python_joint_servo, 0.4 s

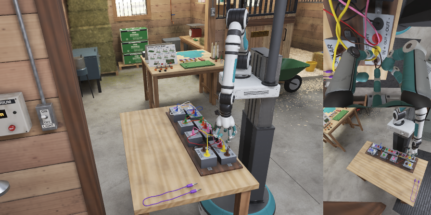R joints -63 35 129 2 18 -80, 226 334 131, -2 -3 -100, -78 63 0, 44, tips 0 -31 147, 26 -8 109, 17 24 147, -18 25 147, -26 -8 108. Torso joints 882. Base. Camera 576 1509 891, 0 -91 -42, -100 2 -5
arm.servo_j([-1.101, 0.614, 2.258, 0.027, 0.307, -1.388])
arm.gripper.move(0.044)
arm.move_thumb(0.000, -0.031, 0.147)
arm.move_index(0.026, -0.008, 0.109)
arm.move_middle(0.017, 0.024, 0.147)
arm.move_ring(-0.018, 0.025, 0.147)
arm.move_little(-0.026, -0.008, 0.108)
torso.move(0.882)
base.move(0.000, 0.000, 0.000)

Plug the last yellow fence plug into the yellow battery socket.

arm.servo_j([-1.086, 0.676, 2.159, 0.021, 0.454, -1.659])
arm.gripper.move(0.045)
arm.move_middle(0.018, 0.024, 0.147)
arm.move_ring(-0.018, 0.024, 0.147)
arm.move_little(-0.026, -0.008, 0.109)
